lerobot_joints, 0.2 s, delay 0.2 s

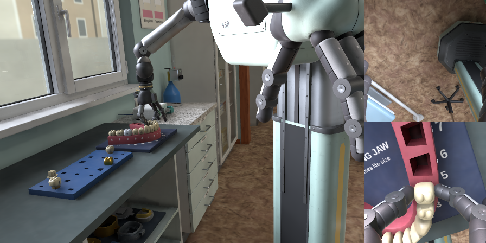R joints 76 115 -110 104 -56 -2 -124, 174 -638 71, 0 -1 -100, -93 -36 0, 19, tips 0 -20 145, 23 78 145, 0 17 146, -23 77 145. L joints 2 130 -9 130 -58 25 -136, 353 433 312, 0 0 -100, 0 -100 0, 126, tips 0 76 145, 23 -74 147, 0 -74 147, -23 -74 147. Torso joints 784. Base. Camera 613 668 403, -41 -88 -24, -90 43 -7
{"right_j1.pos": 75.9, "right_j2.pos": 115.2, "right_j3.pos": -110.3, "right_j4.pos": 104.2, "right_j5.pos": -56.2, "right_j6.pos": -2.3, "right_j7.pos": -123.8, "right_grip.pos": 15, "right_thumb_x.pos": 0.0, "right_thumb_y.pos": -20.2, "right_thumb_z.pos": 144.6, "right_index_x.pos": 23.0, "right_index_y.pos": 77.7, "right_index_z.pos": 144.9, "right_middle_x.pos": 0.0, "right_middle_y.pos": 16.6, "right_middle_z.pos": 146.1, "right_ring_x.pos": -23.0, "right_ring_y.pos": 77.4, "right_ring_z.pos": 145.2, "left_j1.pos": 1.9, "left_j2.pos": 129.5, "left_j3.pos": -9.1, "left_j4.pos": 130.2, "left_j5.pos": -58.0, "left_j6.pos": 25.4, "left_j7.pos": -136.4, "left_grip.pos": 100, "left_thumb_x.pos": 0.0, "left_thumb_y.pos": 75.7, "left_thumb_z.pos": 144.9, "left_index_x.pos": 23.0, "left_index_y.pos": -74.1, "left_index_z.pos": 146.5, "left_middle_x.pos": 0.0, "left_middle_y.pos": -74.1, "left_middle_z.pos": 146.5, "left_ring_x.pos": -23.0, "left_ring_y.pos": -74.1, "left_ring_z.pos": 146.5, "t1.pos": 783.7, "forward.pos": 0.0, "left.pos": 0.0, "turn_left.pos": 0.0}

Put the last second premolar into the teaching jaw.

{"right_j1.pos": 75.8, "right_j2.pos": 115.2, "right_j3.pos": -110.2, "right_j4.pos": 104.4, "right_j5.pos": -56.3, "right_j6.pos": -2.3, "right_j7.pos": -123.7, "right_grip.pos": 17, "right_thumb_x.pos": 0.0, "right_thumb_y.pos": -21.2, "right_thumb_z.pos": 144.5, "right_index_x.pos": 23.0, "right_index_y.pos": 77.4, "right_index_z.pos": 145.0, "right_middle_x.pos": 0.0, "right_middle_y.pos": 17.9, "right_middle_z.pos": 146.3, "right_ring_x.pos": -23.0, "right_ring_y.pos": 78.0, "right_ring_z.pos": 144.6, "left_j1.pos": 1.9, "left_j2.pos": 129.5, "left_j3.pos": -9.1, "left_j4.pos": 130.2, "left_j5.pos": -58.0, "left_j6.pos": 25.5, "left_j7.pos": -136.4, "left_grip.pos": 100, "left_thumb_x.pos": 0.0, "left_thumb_y.pos": 75.7, "left_thumb_z.pos": 144.9, "left_index_x.pos": 23.0, "left_index_y.pos": -74.1, "left_index_z.pos": 146.5, "left_middle_x.pos": 0.0, "left_middle_y.pos": -74.1, "left_middle_z.pos": 146.5, "left_ring_x.pos": -23.0, "left_ring_y.pos": -74.1, "left_ring_z.pos": 146.5, "t1.pos": 783.6, "forward.pos": 0.0, "left.pos": 0.1, "turn_left.pos": 0.0}
